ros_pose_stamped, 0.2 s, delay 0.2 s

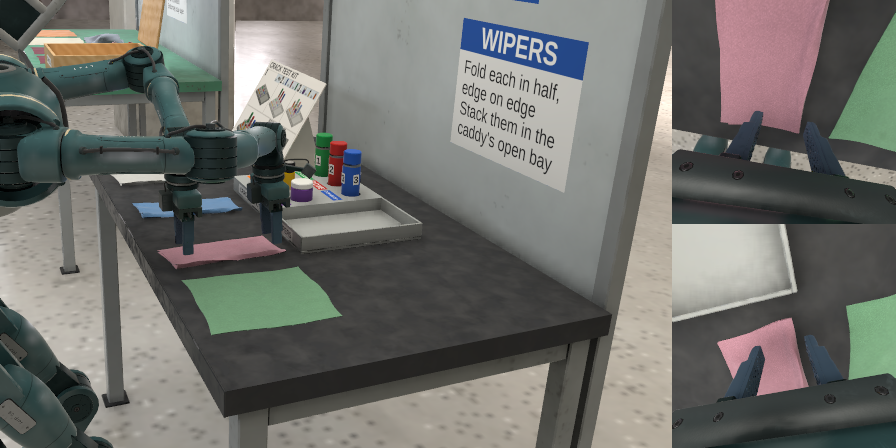R 549 -87 907, 7 0 -100, 0 -100 0, 50. L 361 -87 906, 1 1 -100, 0 -100 -1, 50. Base. Camera -10 -1517 1500, 42 84 -35, 90 -43 5
right_pose: {position: {x: 0.5487, y: -0.0870, z: 0.9072}, orientation: {x: -0.999, y: -0.001, z: -0.035, w: 0.002}}
right_gripper: {position: 0.0499}
left_pose: {position: {x: 0.3607, y: -0.0874, z: 0.9065}, orientation: {x: -1.000, y: 0.001, z: -0.005, w: 0.003}}
left_gripper: {position: 0.0503}
base: {forward: 0.0000, left: 0.0000, turn_left: 0.000}

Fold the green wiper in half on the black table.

right_pose: {position: {x: 0.5480, y: -0.0570, z: 0.9385}, orientation: {x: -0.999, y: -0.001, z: -0.035, w: 0.002}}
left_pose: {position: {x: 0.3602, y: -0.0577, z: 0.9377}, orientation: {x: -1.000, y: 0.001, z: -0.005, w: 0.004}}
base: {forward: 0.0000, left: 0.0002, turn_left: 0.000}
